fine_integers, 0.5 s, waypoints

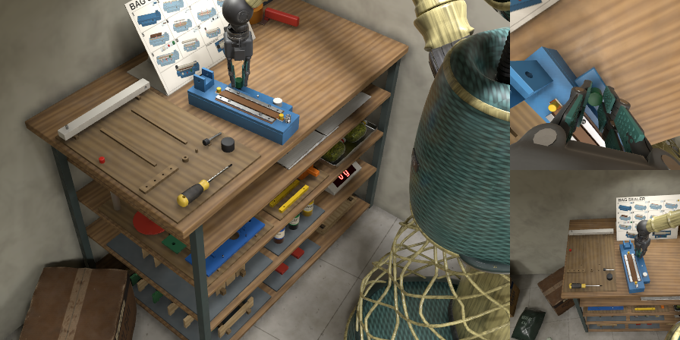R 624 -485 80, 0 0 -100, -100 -10 0, 22. Base. Camera 601 1130 1276, -1 -71 -70, -100 1 0
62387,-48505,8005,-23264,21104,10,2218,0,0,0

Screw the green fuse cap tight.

62404,-48552,7951,-10520,29562,16,1650,1,1,-5
